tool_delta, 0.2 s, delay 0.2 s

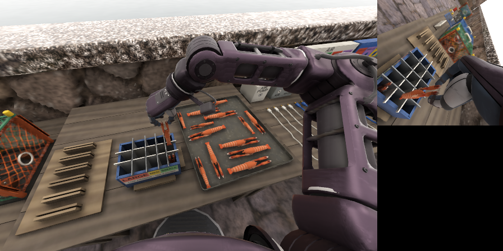R -74 274 241, -6 97 22, -97 0 -26, 10, tips 13 22 105, 13 53 106, 6 37 59, -8 34 52, -18 33 47. Base. Head -1 50. Camera 521, 0 77 64, 100 0 0

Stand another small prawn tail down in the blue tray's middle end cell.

R503499516498496500490t500504499i500496499m500500500r500500500l500500500 B500500500
